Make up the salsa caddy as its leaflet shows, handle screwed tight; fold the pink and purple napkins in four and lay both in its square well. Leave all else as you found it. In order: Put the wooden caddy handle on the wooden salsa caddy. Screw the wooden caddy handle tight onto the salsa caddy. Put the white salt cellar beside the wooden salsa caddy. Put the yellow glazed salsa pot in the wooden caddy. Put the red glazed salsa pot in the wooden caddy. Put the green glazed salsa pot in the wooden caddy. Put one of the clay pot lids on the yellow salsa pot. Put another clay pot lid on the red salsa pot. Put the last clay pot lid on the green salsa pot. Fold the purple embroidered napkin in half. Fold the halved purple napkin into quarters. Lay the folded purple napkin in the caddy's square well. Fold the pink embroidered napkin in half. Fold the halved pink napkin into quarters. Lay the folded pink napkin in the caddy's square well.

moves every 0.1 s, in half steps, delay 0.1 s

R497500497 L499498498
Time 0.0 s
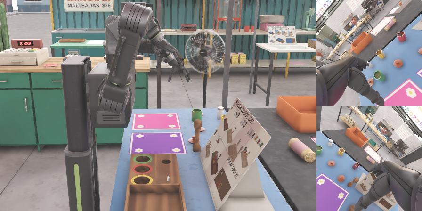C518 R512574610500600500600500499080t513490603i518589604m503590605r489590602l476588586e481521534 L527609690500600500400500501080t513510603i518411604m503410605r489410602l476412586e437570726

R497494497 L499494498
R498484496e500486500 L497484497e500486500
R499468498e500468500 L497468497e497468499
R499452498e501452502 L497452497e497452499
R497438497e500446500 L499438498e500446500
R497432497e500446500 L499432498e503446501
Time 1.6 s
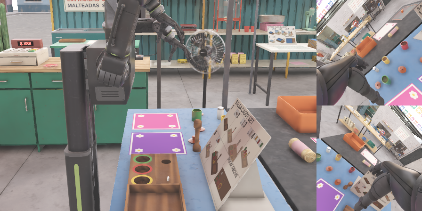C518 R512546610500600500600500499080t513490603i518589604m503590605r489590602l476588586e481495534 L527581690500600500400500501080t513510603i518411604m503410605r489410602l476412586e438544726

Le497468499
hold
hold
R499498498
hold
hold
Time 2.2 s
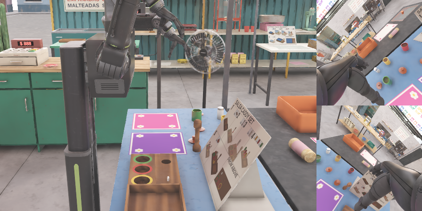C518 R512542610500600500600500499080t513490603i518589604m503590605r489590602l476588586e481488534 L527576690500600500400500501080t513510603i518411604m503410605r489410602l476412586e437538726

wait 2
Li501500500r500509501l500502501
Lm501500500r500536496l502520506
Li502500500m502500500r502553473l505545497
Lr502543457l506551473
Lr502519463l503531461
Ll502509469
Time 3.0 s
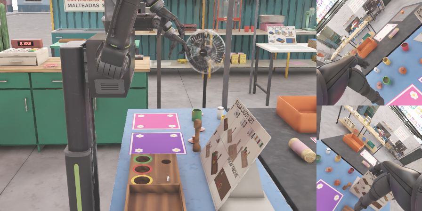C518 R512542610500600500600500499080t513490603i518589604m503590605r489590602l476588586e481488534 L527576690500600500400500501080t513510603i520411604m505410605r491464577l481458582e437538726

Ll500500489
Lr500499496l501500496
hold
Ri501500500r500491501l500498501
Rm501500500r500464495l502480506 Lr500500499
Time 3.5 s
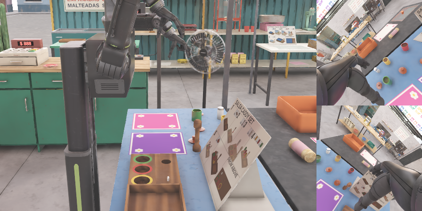C518 R512542610500600500600500499080t513490603i518589604m503590605r489590602l476588586e481488534 L527576690500600500400500501080t513511603i520411604m505411605r491466557l482468551e437538726

Ri502500500m502500500r502447473l505455497
Rr502458456l506449473
Rr502481463l503469461
Rl501491471
Rl500500487
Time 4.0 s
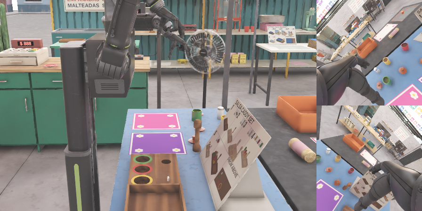C518 R512542610500600500600500499080t513490603i520589604m505590605r491533563l482532564e481488534 L527576690500600500400500501080t513511603i520411604m505411605r491466556l482468550e437538726

Ri500499500r500501496l501500495
R500508496500494500500t500506501i500491501m500494500
R507522495500486500500t500511501i500486501m500488500
R515540494500474500500t500512501i500487500m500488500
R525558491500464500500t500512500i500495500m500488500
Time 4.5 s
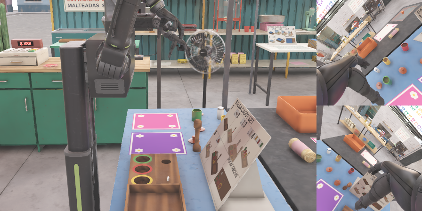C518 R512543610500600500600500502074t513495604i520580605m505583605r491534556l482532550e482489533 L527576690500600500400500501080t513511603i520411604m505411605r492466556l482468550e437538726

R529568492502458499500t500505500i500496500m500495500
R531574491502454499500i500499500m500499500e552536464
R531576491502454499500t500508500i500494500m500497500r500500499l500500499e553538466
R528576490500452500500t500502500i500499500m500498500r500499500l500501500e555542465
R528576490500452500500t500507500i500496500m500496500r500500499e557548466
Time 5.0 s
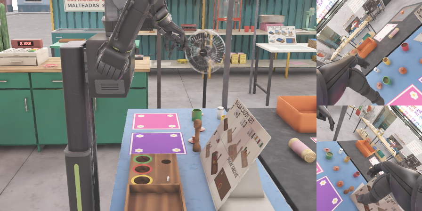C518 R518557609500600500595500530054t513506605i520572605m505574605r492534555l482533550e492495527 L527576690500600500400500501080t513511603i520411604m505411605r491466556l482468550e437538726

R530576489500452500500t500498500i500502500m500499500r500500501l500500501e557552466
R531576491502454499500
R531576491502454499500i500502500m500501500
R531576491502454499500
R530576489500454500500
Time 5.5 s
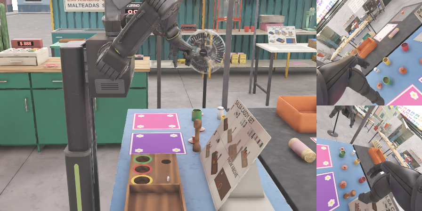C518 R525573607500600500579500561051t513508605i520571605m505571605r492534556l482533550e504506520 L527576690500600500400500501080t513511603i520411604m505411605r491466556l482468550e437538726

R530576489500454500500
R529576492502452499500e541564478
R531576491502452499500
R531576491502454499500
R531574491500454500500
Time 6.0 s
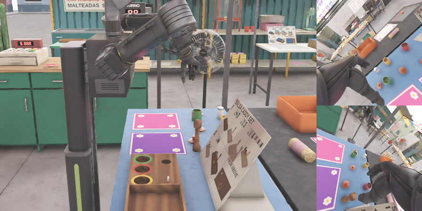C518 R532589606500600500554500584051t513507605i520571605m505571605r492534556l482533550e513519515 L527576690500600500400500501080t513511603i520411604m505411605r492466556l482468550e437538725

R531576491500454500500
R531576491502454499500
R531576491501452497500
R531578491501454497500
R529582492501456497500
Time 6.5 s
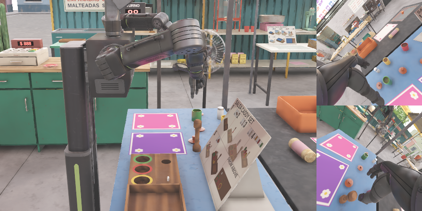C518 R539605604499600500524500597051t513507605i520571605m505571605r492534556l482533550e520534513 L527576690500600500400500501080t513511603i520411604m505411605r491466556l482468550e437538725

R523584492500464500500e525580507
R517580493500472500500
R509570496
R503558497501492497500
R499540498
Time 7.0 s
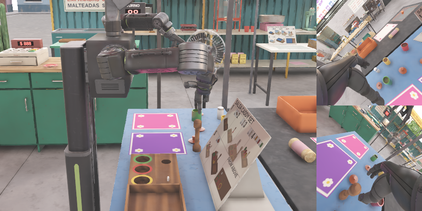C518 R544621603499600500499500600051t513507605i520571605m505571605r492534556l482533550e525550514 L527576690500600500400500501080t513511603i520411604m505411605r491466556l482468550e437538725

hold
hold
R499502498500500500500
hold
hold
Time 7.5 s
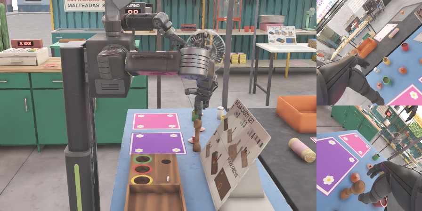C518 R544627603500600500498500600051t513507605i520571605m505571605r492534556l482533550e526553515 L527576690500600500400500501080t513511603i520411604m505411605r491466556l482468550e437538725

R497498497
R497500497
R495508498
R495522498
R496538500
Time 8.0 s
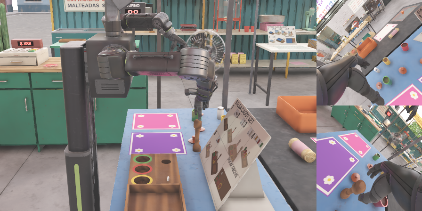C518 R544628603500600500498500600051t513507605i520571605m505571605r492534556l482533550e526554515 L527576690500600500400500501080t513511603i520411604m505411605r492466556l482468550e437538725

R496548500e507522512
R496546500
R497536499
R497522497
hold
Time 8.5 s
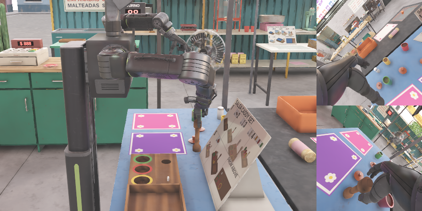C518 R543636603500600500498500600051t513507605i520571605m505571605r492534556l482533550e527558517 L527576690500600500400500501080t513511603i520411604m505411605r491466556l482468550e437538725

hold
Rt500503500i500497500m500497500
Rt500509500i500491500m500491500
Rt500512500i500488500m500488500
Rt500511500i500489500m500489500
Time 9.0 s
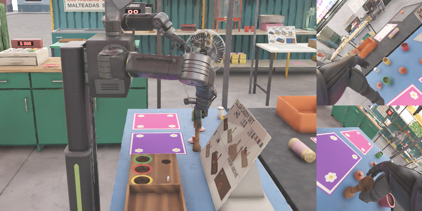C518 R543637603500600500498500600040t513512605i520566605m505566605r492534556l482533550e528559517 L527576690500600500400500501080t513511603i520411604m505411605r491466556l482468550e437538725

Rt500503500i500498500m500498500r500500499l500500499
Rt501509498i499497499m500497498r500500498l500500498
Rt501517496i499493498m500494497r500500497l501500498
Rt501518495i499491498m500492497l501500498
R497496499t501519495i499488498m500490498r500500498l501501498
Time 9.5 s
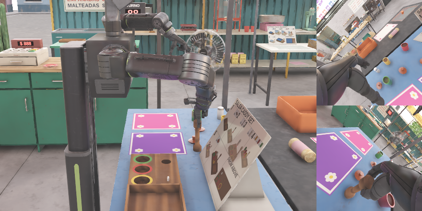C518 R543637603500600500498500600030t513518604i520561605m505560605r492534554l482533549e528559517 L527576690500600500400500501080t513511603i520411604m505411605r491466556l482468550e437538725

R497482499m500490497r500500498l501500498
R498464496r500500498l500500498
R498446494i499489497r500500498l500500498
R496434486500496500500
R491436465500486500500r500500498l500500498e478480459
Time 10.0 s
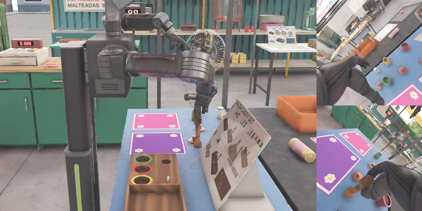C518 R543631603500600500498500600029t513518604i520560605m505559605r492533551l482533546e527556516 L527576690500600500400500501080t513511603i520411604m505411605r492466556l482468550e437538725

R488444438500476500500e466492441 Le503500501
R482458409500466500500e454508424
R480470393500460500500t502519495r500501499l500501499e446516421 Le503506501
R482478403501464502500
R485486426501472502500
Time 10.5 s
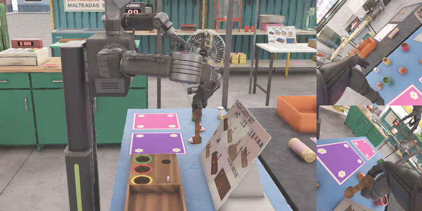C518 R541621588501600500479500598029t513518604i520560605m506559605r492534549l482534544e519555504 L527576690500600500400500501080t513511603i520411604m505411605r491466556l482468550e437537725

R492490457
R496496480498492501500r500501499l500501499
hold
hold
hold
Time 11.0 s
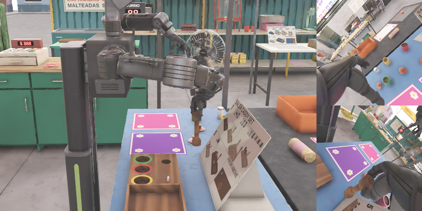C518 R540620581500600500470500595029t513518604i520560605m506559605r492535547l482535543e514556498 L527576690500600500400500501080t513511603i520411604m505411605r492466556l482468550e437538725

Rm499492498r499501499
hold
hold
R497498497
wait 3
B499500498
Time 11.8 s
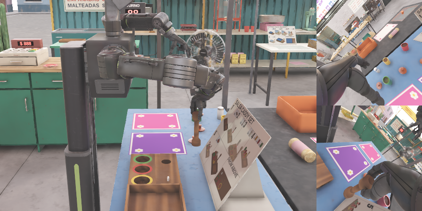C518 R540620581500600500469500595029t513518604i520561605m505559605r491536547l482535542e514556497 L527576690500600500400500501080t513511603i520411604m505411605r492466556l482468550e437538725

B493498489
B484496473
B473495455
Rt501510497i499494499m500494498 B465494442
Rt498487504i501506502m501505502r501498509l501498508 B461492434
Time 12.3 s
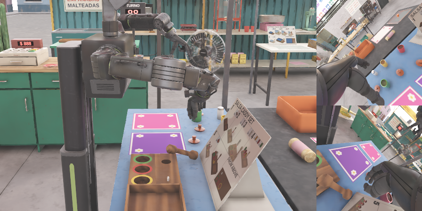C518 R533620573500600500476500597004t514535600i519551603m505552603r491536547l481535542e500556491 L528577682499600500400499508080t513511603i520411604m505411605r492466556l482468550e439538724

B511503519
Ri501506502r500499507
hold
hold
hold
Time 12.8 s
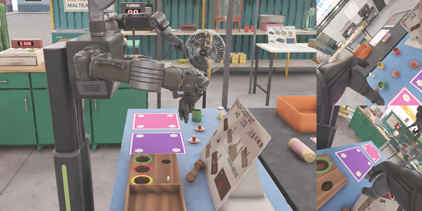C518 R531621569500600500478500598021t512523604i520557605m505557605r492534555l482533550e498557490 L528577678499600500400499510080t513511603i520411604m505411605r492466556l482468550e443539724

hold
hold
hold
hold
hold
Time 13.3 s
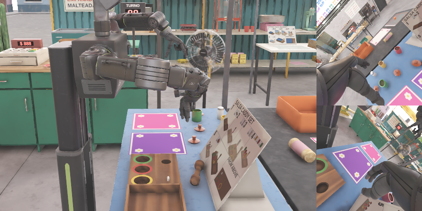C518 R527619571501600500478500597022t512522604i520557605m505557605r492534556l482533550e497556491 L523575680501600500400501509080t513511603i520411604m505411605r492466556l482468550e440538724

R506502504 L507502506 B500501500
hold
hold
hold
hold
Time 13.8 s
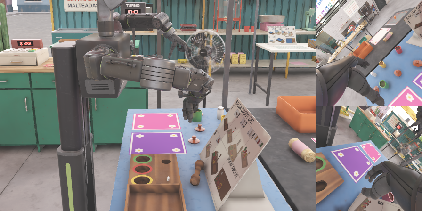C518 R529620572500600500478500597022t512522604i520557605m505557605r492534556l482533550e497556491 L526576682500600500400500509080t513511603i520411604m505411605r492466556l482468550e439538725

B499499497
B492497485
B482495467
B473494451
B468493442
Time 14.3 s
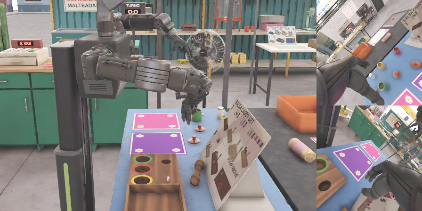C518 R526620567499600500482500598022t512522604i520557605m505557605r492534556l482533550e489556487 L528577677499600499401499514080t513511603i520411604m505411605r492466556l482468550e441538723

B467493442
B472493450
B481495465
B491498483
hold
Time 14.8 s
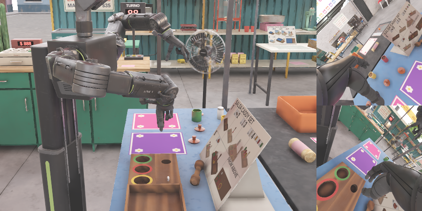C518 R501620549501600500500500600022t512522604i520557605m505557605r492534556l482533550e452556478 L522576656500600500405500531080t513511603i520411604m505411605r492466556l482468550e449538718

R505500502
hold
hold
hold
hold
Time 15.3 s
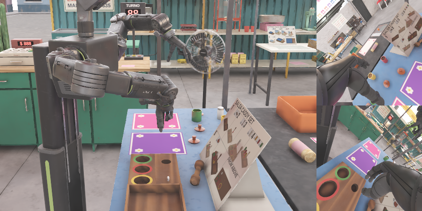C518 R501620549500600500501500600022t512522604i520557605m505557605r492534556l482533550e451556478 L524576656500600500405500532080t513511603i520411604m505411605r492466556l482468550e449538718

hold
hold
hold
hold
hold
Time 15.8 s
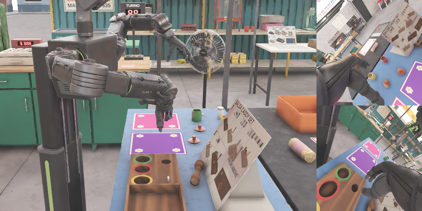C518 R501620549500600500501500600022t512522604i520557605m505557605r492534556l482533550e451556478 L524576656500600500405500532080t513511603i520411604m505411605r492466556l482468550e449538718

R504502498501510502500t500497500i500503500m500503500 L500512489500504500500
R514506496502520504500t500492500i500508500m500508500 L504532479500510500500
R522512495502534506500 L513562459500520500500
R527516492504542505500 L517586444500530500500
R529516492504546505500 L517602429500536500500
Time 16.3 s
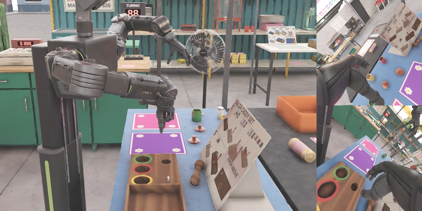C518 R503621548498600501510500599034t512516604i520563605m506563605r492534556l482533550e451557478 L524581653500600500407500537080t513511603i520411604m505411605r492466556l482468550e453539719

R531516491504548505500 L512608418499540498500
R531516491504548505500e503492503 L502604410499540498500
R529516492507548506500e506490504 L493598405499542498500
R529514492506548504500 L483588401499540498500
R529516492506546504500 L473580398499540498500
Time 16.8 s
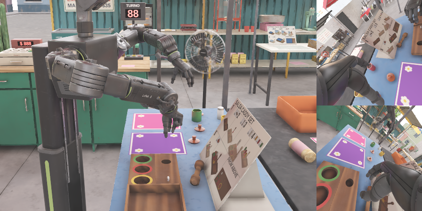C518 R510624547495600505543498590038t512514604i520565605m506565605r492534556l482533550e451556478 L527602637499600500420499560080t513511603i520411604m505411605r492466556l482468550e473553717

R529516492506546504500 L465574395499540498500
R529516492506548504500 L460568393499540498500
R529516492507548501500 L459564391500540500500
R529516492507548501500e513498510 L457562392500540500500
R529516492507548501500e509508505 L457562392500540500500e558604418
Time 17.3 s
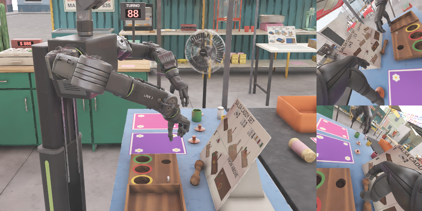C518 R516628545494599511571496570038t512514604i520565605m506565605r492534556l482533550e453553479 L521618616500600500441500581080t513511603i520411604m505411605r492466556l482468550e489576708

R529516492507548501500e508520503 L457562392499538498500e550594415
R528514494509548500500 L457562392497538499500
R528516494509546500500 L456564393498538501500
R527516492508548499500 L456564393498540501500
R529516492508548499500 L456562393500540500500
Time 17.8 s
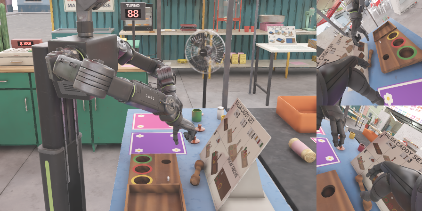C518 R523632544498598518590494543038t512514604i520565605m506565605r492534556l482533550e454558479 L512631593500600500465500594080t513511603i520411604m505411605r492466556l482468550e499596690

R529516492508548499500 L458562394499540498500
R529516492507548497500 L460560398499538498500
R529516492507548497500 L466550417497530499500
R530518494507548497500 L475536439498522501500
R528524494507548497500e512548517 L485520465498512501500
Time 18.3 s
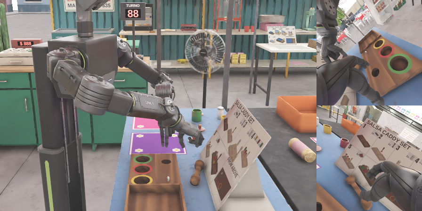C518 R530635542506597523599492510038t512514604i520565605m506565605r492534556l482533550e453569479 L504644572500600501492499600080t513511603i520411604m505411605r492466556l482468550e503608669

R527534497507546495500e516550521
R523556497505540496500
R519574498505530496500
R510576498503518497500
R502564499 L498500501
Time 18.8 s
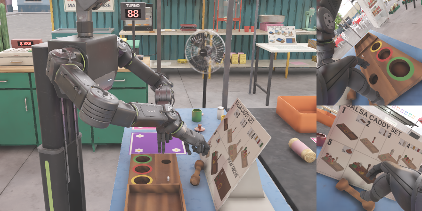C518 R536644541515596525597490479038t512514604i520565605m506565605r492534556l482533550e456580483 L502647567500600500498500600080t513511603i520411604m505411605r492466556l482468550e504609665

R498540501499504498500
hold
hold
hold
hold
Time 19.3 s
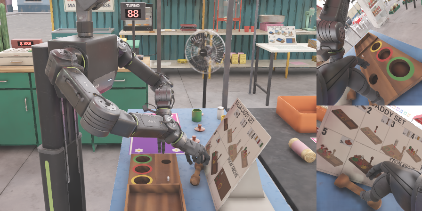C518 R536652541517595524596489475038t512514604i520565605m506565605r492534556l482533550e456587486 L502647567500600500498500600080t513511603i520411604m505411605r492466556l482468550e504610665

hold
hold
L496498502
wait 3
R498514501
R498530501
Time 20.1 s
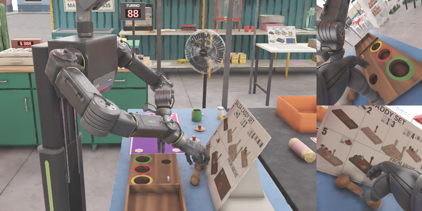C518 R536652541517596524596489475038t512514604i520565605m506565605r492534556l482533550e456587486 L502647567500600500498500600080t513511603i520411604m505411605r492466556l482468550e504610665

R496546502e506520515
R498552501e505524517
R498552501
R496546502
R496530502
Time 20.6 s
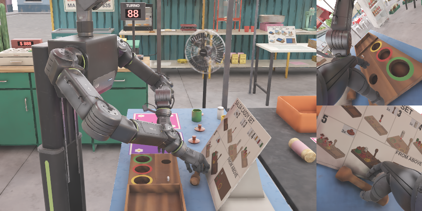C518 R536662541517596524596489475038t512514604i520565605m506565605r492534556l482533550e456591488 L502647567500600500498500600080t513511603i520411604m505411605r492466556l482468550e503609665

hold
R498504501
Rt500503500i500497500m500498500
Rt500509500i500491500m500492500
R498500501501500502500t500512500i500488500m500488500
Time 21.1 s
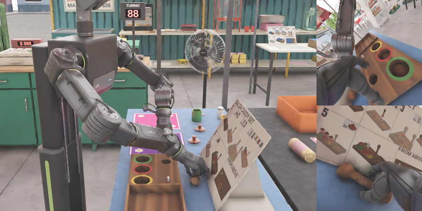C518 R536665541517596524596489475035t512516604i520563605m505564605r492534556l482533550e456593490 L502647567500600500498500600080t513511603i520411604m505411605r492466556l482468550e503609665

Rt500511500i500489500m500488500
Rt501505499i499497499m500498499l500500499
Rt501511497i499494498m499496498r500500498l500500498
R498496501t502515495i499492497m499495497
R498484501r500500498l501500498
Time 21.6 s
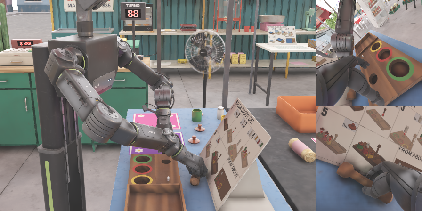C518 R536665541516596524596490475014t512527604i520553605m505553604r492534554l482533549e456593490 L502647567500600500498500600080t513511603i520411604m505411605r492466556l482468550e503609665

R498466501t502514495i499491497m500494498r500500498l501500498
R496446502496498500500r500500498
R494430501492496501500r500500498l500500498
R487420501484490503500r500500498l500500498e511442480
R483416501476484506500t502516494i498490497m500494497r500500498e516432482
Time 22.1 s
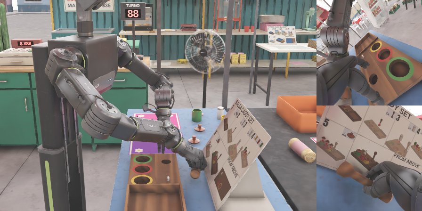C518 R536656541516596522597489477012t512527604i520553605m505552604r492534551l482533546e456589488 L502647567500600500498500600080t513511603i520411604m505411605r492466556l482468550e503609665

R478424499470480506500t502518494i498489497m500493497r500500498l500500498e515432485
R476438495466478506500t502520492i498488496m500492496r500501498e513442490
R475458493466476506500r500501498l500501498e513450494
R476472491465476504500t502510496i499494498m500495499
R478478490465476504500t502507497m499496499r500501499
